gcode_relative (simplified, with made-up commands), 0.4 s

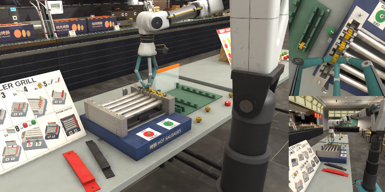R 526 -242 936, 0 2 -100, 14 99 2, 5, tips 0 -17 199, 4 3 199, -4 2 199. Base. Camera -140 641 1326, 57 -73 -37, -80 -61 -2

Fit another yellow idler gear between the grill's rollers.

G91 G1 X-0.4 Y0.1 Z-5.7 A0.0 B0.0 C0.0 S5.2
